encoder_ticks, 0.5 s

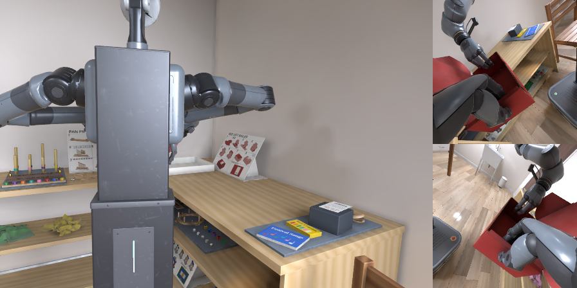R joints 48 81 -65 137 94 -44 -32, 395 -113 955, 0 0 -100, 1 100 0, 4, tips 17 37 123, 24 58 124, 6 58 124, -14 42 57. L joints 26 69 -42 135 85 -59 -32, 395 108 949, 0 1 -100, 0 100 1, 5, tips 17 -38 122, 25 -59 124, 6 -60 124, -14 -43 57. Torso joints 716. Base. Camera -924 -45 1216, 97 -22 -13, -21 -98 3
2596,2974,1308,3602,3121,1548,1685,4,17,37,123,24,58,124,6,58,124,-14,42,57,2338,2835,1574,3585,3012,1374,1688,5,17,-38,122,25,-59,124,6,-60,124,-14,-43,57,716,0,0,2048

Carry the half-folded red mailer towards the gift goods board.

2595,2974,1308,3602,3121,1550,1684,0,18,51,118,24,52,121,6,52,121,-13,42,57,2339,2834,1573,3586,3010,1374,1689,0,20,-54,116,24,-52,122,6,-56,123,-13,-42,57,716,0,0,1860
